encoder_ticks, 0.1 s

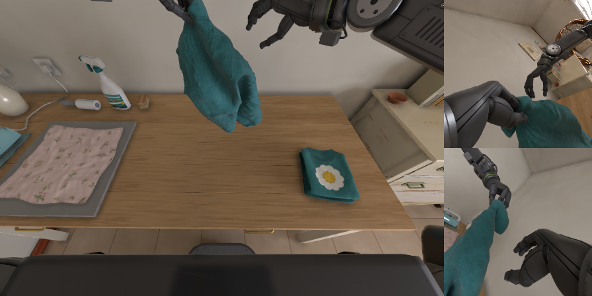R joints 107 55 -90 102 123 -26 -21, 563 -86 1251, 35 55 -76, 41 64 65, 38, tips 13 15 105, 18 64 107, 4 67 107, -12 67 103, -24 69 93. L joints 159 35 -147 106 29 20 104, 518 57 1302, 31 -47 -83, -45 69 -56, 0, tips 14 -30 106, 18 -42 106, 3 -40 107, -10 -38 102, -23 -39 92. Torso joints 743. Base. Head 0 54. Camera 127 -1 1403, 58 0 -81, 0 -100 0
3266,2675,1022,3214,3451,1757,1810,38,13,15,105,18,64,107,4,67,107,-12,67,103,-24,69,93,3855,2449,378,3258,2378,2275,3228,0,14,-30,106,18,-42,106,3,-40,107,-10,-38,102,-23,-39,92,743,0,0,2048,2047,2667

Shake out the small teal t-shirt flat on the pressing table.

3266,2675,1022,3214,3451,1757,1811,52,13,7,104,17,71,106,4,72,106,-10,71,102,-23,73,92,3856,2449,378,3258,2377,2275,3228,0,19,-70,83,15,-20,94,5,-27,99,-10,-38,102,-23,-39,92,743,0,0,2048,2047,2667
